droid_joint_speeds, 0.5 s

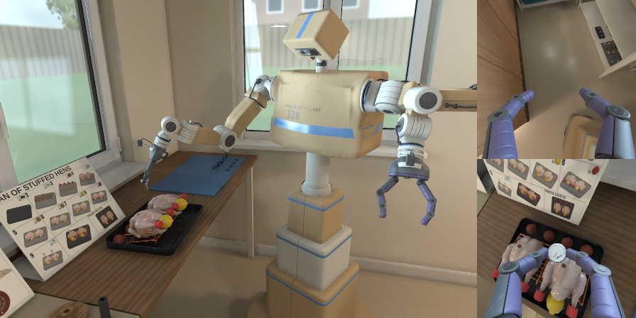R joints 42 11 -4 75 27 -88 101, 587 -416 196, 45 -22 -87, -61 -78 -12, 25, tips 0 -20 145, 0 21 146. L joints 121 83 -115 137 -80 -25 -110, 360 462 263, 52 18 -84, 33 -95 0, 75, tips 0 46 146, 0 -46 147. Torso joints 589. Base. Camera 1141 680 659, -66 -68 -32, -71 71 -3

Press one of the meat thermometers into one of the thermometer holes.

[0.00, 0.00, 0.00, 0.00, 0.00, 0.00, 0.00, 0.92, 0.000, 0.000, 0.000, 0.000, 0.000, 0.000, 0.00, 0.00, 0.00, 0.00, 0.00, 0.00, 0.00, 0.40, 0.000, 0.000, 0.000, 0.000, 0.000, 0.000, 0.000, -0.012, 0.006, 0.305]
